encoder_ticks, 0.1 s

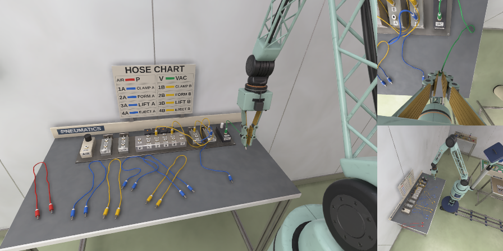R joints 97 34 127 -1 28 0, -42 -536 153, 1 16 -99, -99 12 1, 12. Torso joints 238. Base. Camera 434 107 721, -23 -80 -56, -97 25 5
3156,2437,3496,2036,2362,2053,12,238,0,0,2048

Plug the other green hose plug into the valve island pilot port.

3117,2415,3529,2101,2250,2016,0,238,0,0,2048
